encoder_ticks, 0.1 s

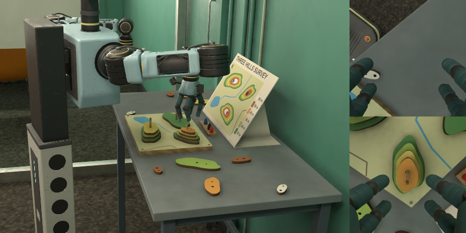R joints 101 42 -104 121 94 -80 51, 383 -111 939, 0 0 -100, 90 44 0, 43, tips 19 -29 130, 19 29 131, -19 30 131, -19 -30 131. L joints 82 99 -80 126 92 -91 -114, 343 401 966, 0 0 -100, 78 63 0, 82, tips 19 49 131, 19 -49 131, -19 -49 131, -19 49 131. Torso joints 686. Base. Camera -439 -1538 1521, 44 83 -34, 89 -46 3
3200,2527,861,3426,3114,1141,2632,43,19,-29,130,19,29,131,-19,30,131,-19,-30,131,2976,3175,1141,3478,3095,1018,746,82,19,49,131,19,-49,131,-19,-49,131,-19,49,131,686,0,0,2048

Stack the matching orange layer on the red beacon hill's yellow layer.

3199,2526,861,3426,3114,1141,2632,43,19,-30,130,19,30,131,-19,30,131,-19,-30,131,2976,3176,1141,3477,3095,1019,745,82,19,49,132,19,-49,131,-19,-49,131,-19,49,131,686,0,1,2046
